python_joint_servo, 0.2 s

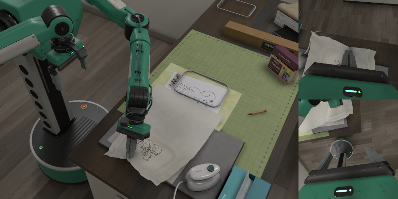R joints 123 54 -95 115 -64 101 -117, 473 -250 336, 0 0 -100, 0 -100 0, 110. L joints 84 -12 -90 46 94 -52 -36, 711 -275 96, 19 -55 -81, -98 -6 -19, 2. Torso joints 675. Camera 1073 -708 1015, -36 56 -75, 84 54 0
right.servo_j([2.138, 0.936, -1.665, 2.000, -1.114, 1.759, -2.050])
right.gripper.move(0.110)
left.servo_j([1.460, -0.214, -1.571, 0.797, 1.641, -0.901, -0.621])
left.gripper.move(0.002)
torso.move(0.675)

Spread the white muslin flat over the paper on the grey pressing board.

right.servo_j([2.139, 0.935, -1.665, 1.999, -1.113, 1.759, -2.049])
left.servo_j([1.403, -0.267, -1.575, 0.716, 1.616, -0.866, -0.656])
